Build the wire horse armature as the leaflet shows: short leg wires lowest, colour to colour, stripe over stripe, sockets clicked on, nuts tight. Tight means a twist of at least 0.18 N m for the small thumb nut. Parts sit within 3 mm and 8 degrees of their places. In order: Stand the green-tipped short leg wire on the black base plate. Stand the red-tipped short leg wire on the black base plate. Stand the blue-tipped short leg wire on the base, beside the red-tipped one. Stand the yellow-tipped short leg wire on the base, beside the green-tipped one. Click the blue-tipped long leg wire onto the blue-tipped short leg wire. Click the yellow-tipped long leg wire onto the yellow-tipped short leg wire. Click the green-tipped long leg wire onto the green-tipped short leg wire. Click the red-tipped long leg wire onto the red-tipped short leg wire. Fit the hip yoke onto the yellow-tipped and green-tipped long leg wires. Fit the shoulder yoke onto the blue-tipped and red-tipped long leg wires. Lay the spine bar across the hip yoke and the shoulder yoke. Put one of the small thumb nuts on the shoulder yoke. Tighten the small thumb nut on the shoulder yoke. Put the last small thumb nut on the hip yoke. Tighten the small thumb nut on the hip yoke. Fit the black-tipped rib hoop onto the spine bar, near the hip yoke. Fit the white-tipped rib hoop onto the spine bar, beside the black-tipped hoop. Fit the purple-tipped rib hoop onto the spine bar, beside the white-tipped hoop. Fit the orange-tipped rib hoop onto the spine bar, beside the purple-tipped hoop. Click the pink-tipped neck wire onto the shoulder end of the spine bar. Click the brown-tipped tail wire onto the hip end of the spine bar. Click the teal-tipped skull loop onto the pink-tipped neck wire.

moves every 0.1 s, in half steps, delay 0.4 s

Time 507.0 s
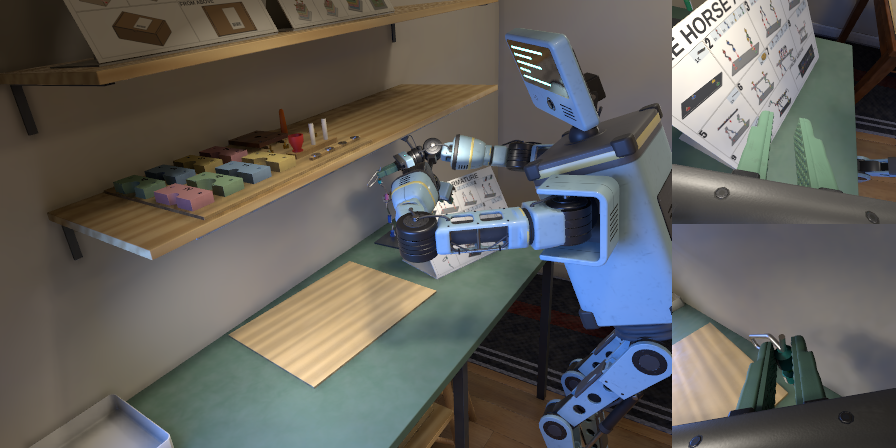C523 R521653697405527485485502599015e646645681 L571658634546564562578505437020e534634524

R500524500
R500528500
R498502501500500500500
hold
hold
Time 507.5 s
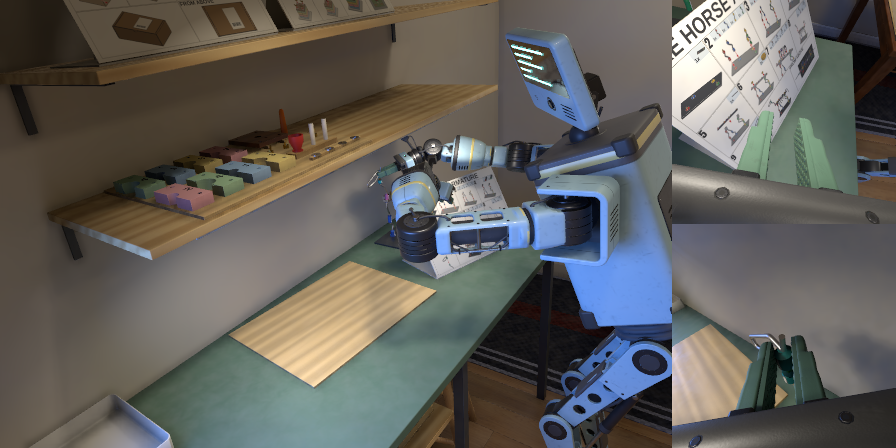C523 R521653697405526485485502599015e646646681 L571658633546564562578505437020e534634524

R500502500500500497500
hold
hold
R500498500
R500496500
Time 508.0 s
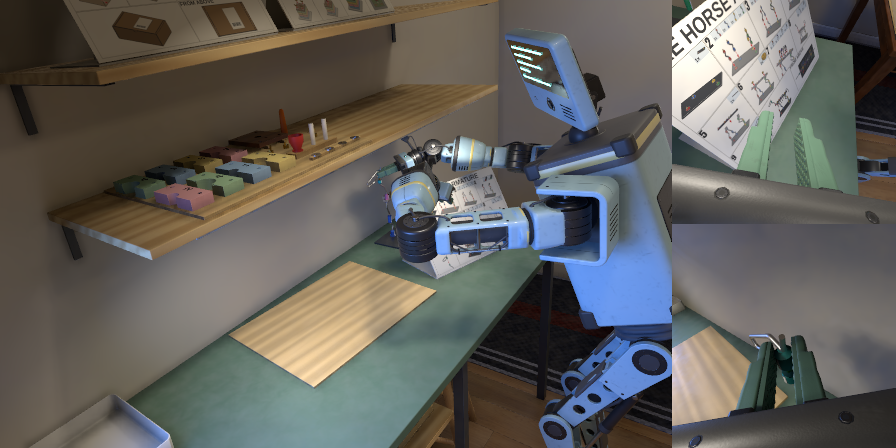C523 R521653697404525485485502599015e646647681 L571659634546564562578505437020e534634524

R500494500
R500492500
hold
hold
hold
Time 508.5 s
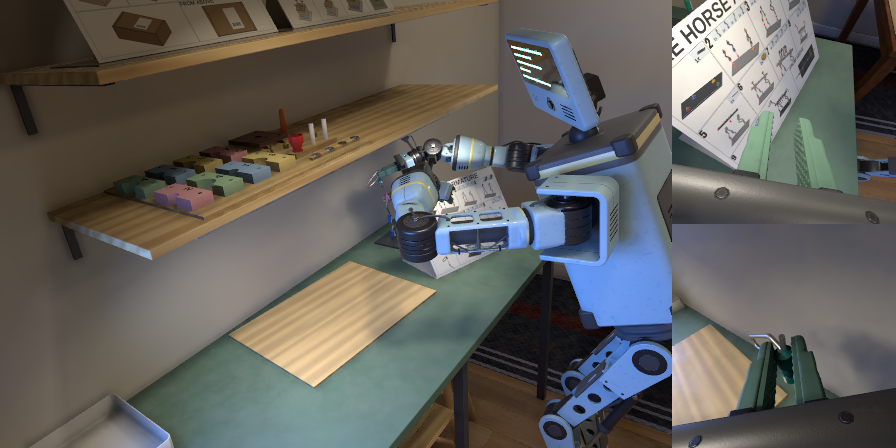C523 R521653697405526485485502599015e646646681 L571658634546564562578505437020e534634524

hold
R497502500
R496502498
R493504498
R497508500
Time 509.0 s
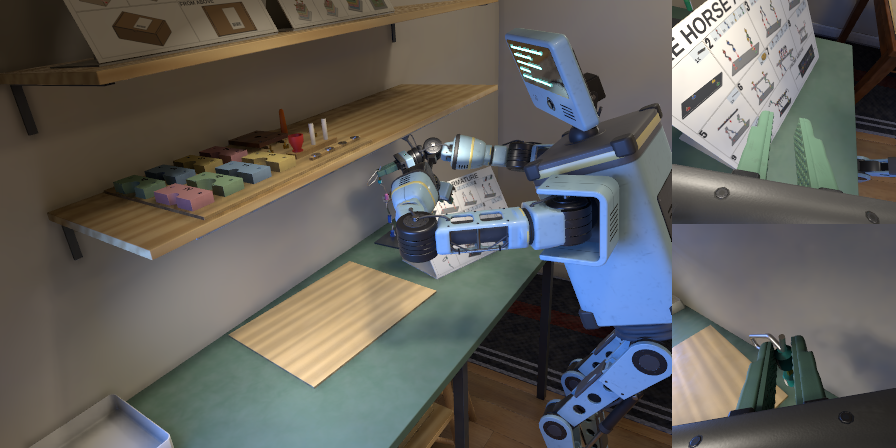C523 R521652697405526485485502599015e646645681 L571658634546564562578505437020e534634524

R499508498
R500512500
R498514501
R497516500
R499518498
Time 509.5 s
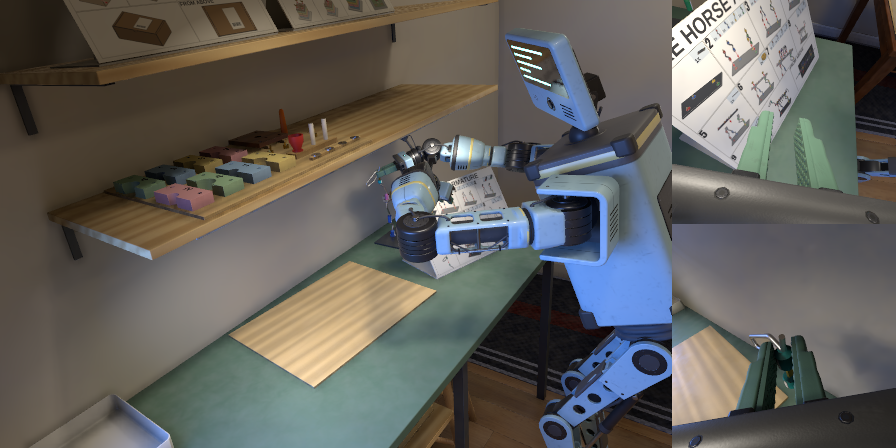C523 R520652697405526485485502599015e645646680 L571658634546564562578505437020e534634524

R500522500
R500524500
R498502501500500500500
hold
hold
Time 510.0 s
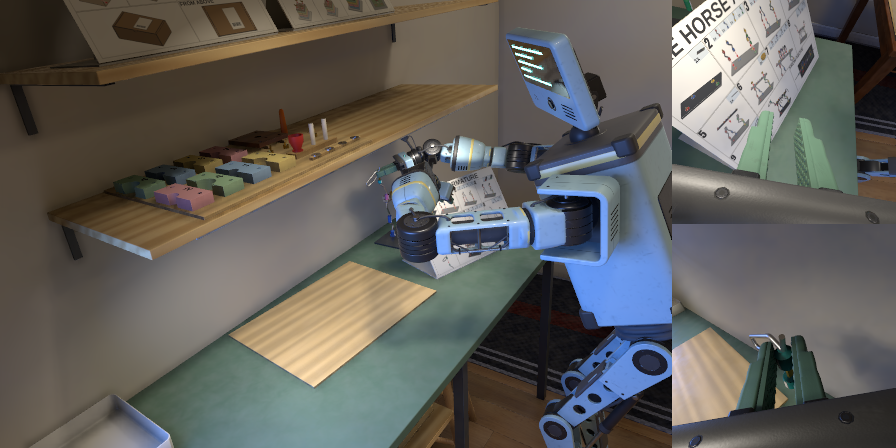C523 R520652697404525486485502599015e645646680 L571658633546564562578505437020e534634524

hold
hold
hold
R500500500
R500498500
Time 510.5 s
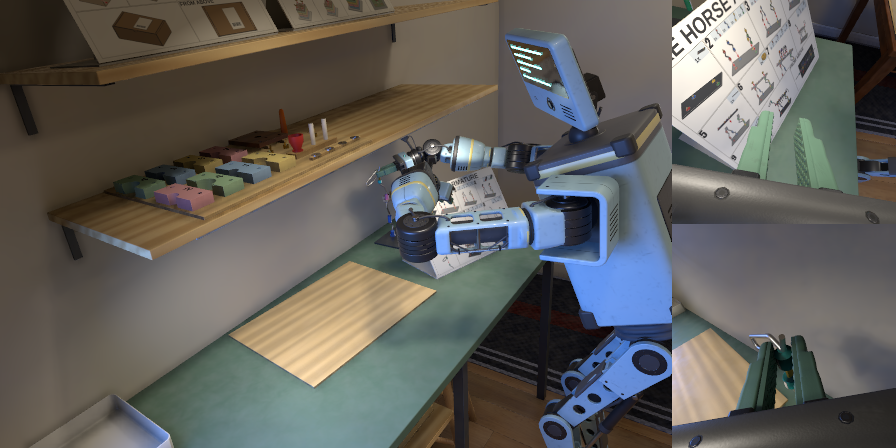C523 R520652697404524485485502599015e646647680 L571658634546564562578505437020e534634524

R498496501
R498494501
R499494498
hold
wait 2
R503502500499498498500
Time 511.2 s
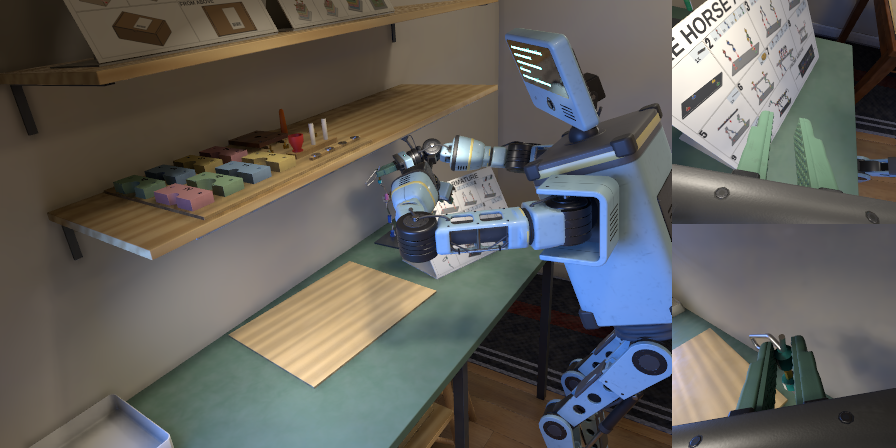C523 R520652697404525485485502599015e645646680 L571658634546564562578505437020e534634524

R506504501498496494500
R507504502498496494500
R504506499
R500510500
R500510500
R500506500
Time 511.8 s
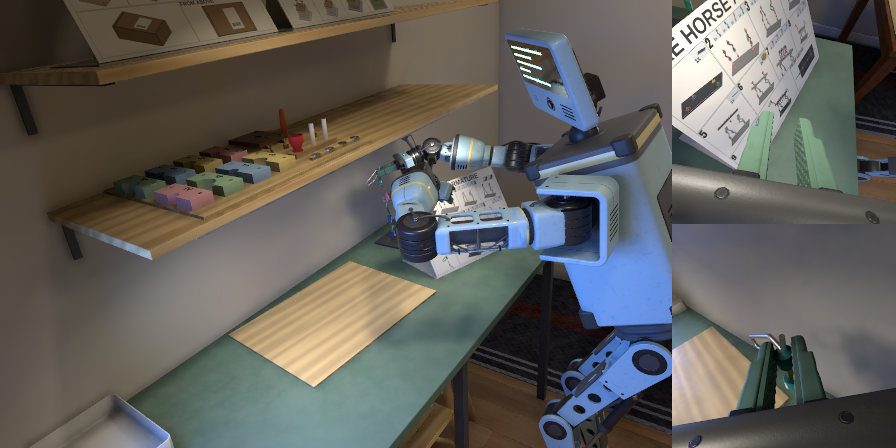C523 R520652697405526484484503599015e645645680 L571658634546564562578505437020e534634524

R500506500
R500510500
R500512500
R498514501
R498518501
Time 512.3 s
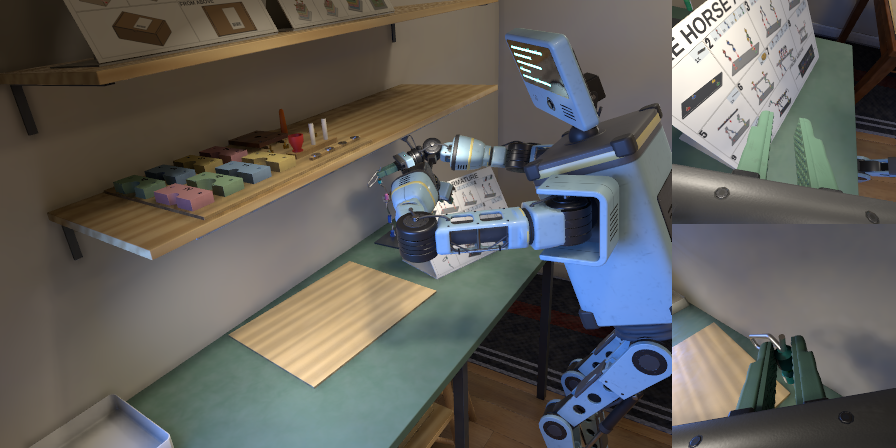C523 R521653697405527483483503599015e645646680 L571658634546564562578505437020e534634524

R500522500
R500526500
R498502501500500500500
hold
hold
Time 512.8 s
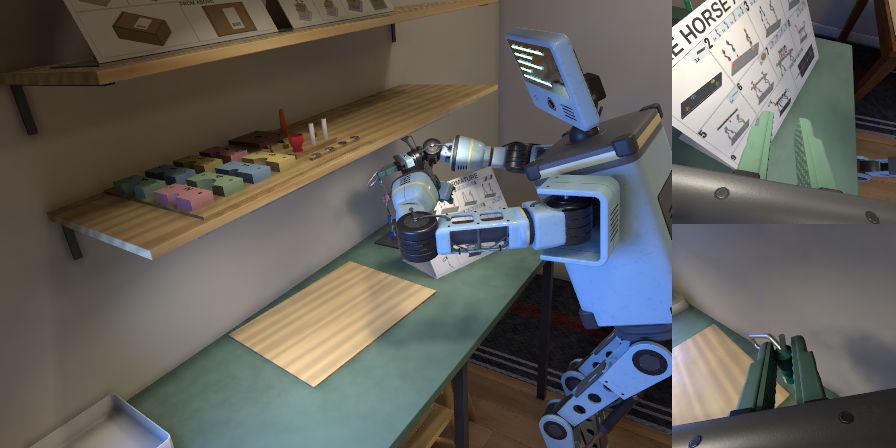C523 R521653697405526483483503599015e645646680 L571658633546564562578505437020e534634524

hold
hold
hold
R498500501
R498498501
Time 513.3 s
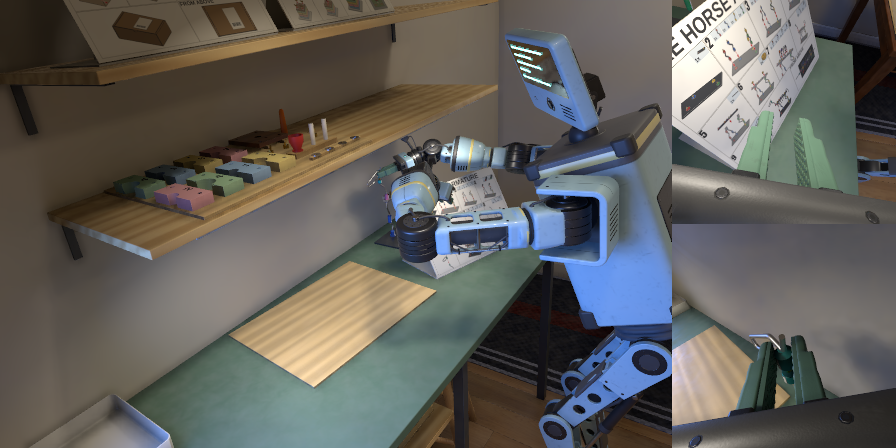C523 R521653697405525483483503599015e645647680 L571658634546564562578505437020e534634524

R498494501
R500492500
hold
hold
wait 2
R496504498499498496500
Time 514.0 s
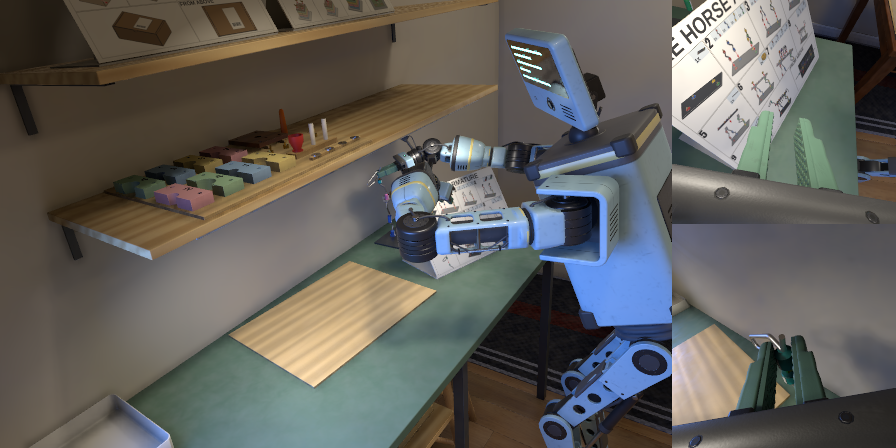C523 R520653697405526483483503599015e645646680 L571658634546564562578505437020e534634524

R495506497496494493500
R495506497
R497508497
R499512498
R499514498
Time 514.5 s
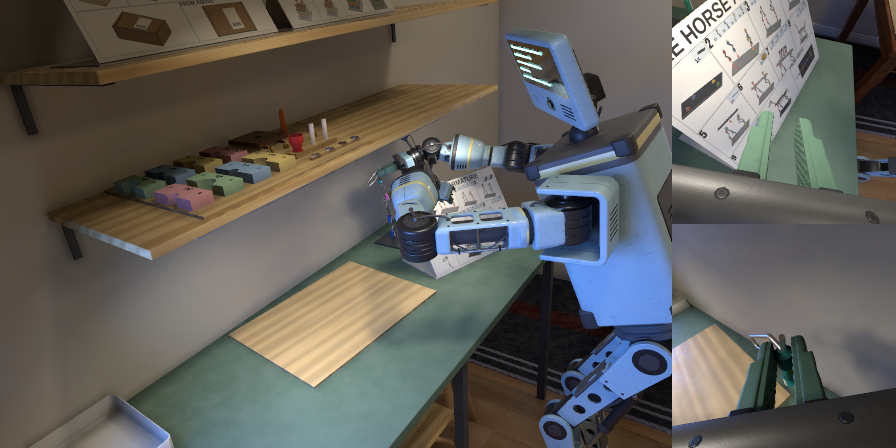C523 R520652697405526483483503598015e645646680 L571658634546564562578505437020e534634524

R497516497
R497518497
R497520497
R497522497
R498502501500500500500
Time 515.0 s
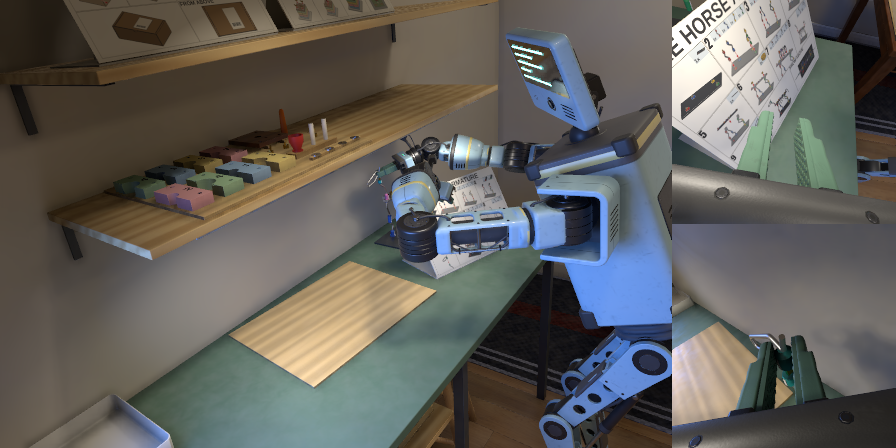C523 R520653697406527480481505598015e643645679 L571658634546564562578505437020e534634524

hold
hold
hold
hold
R497498500
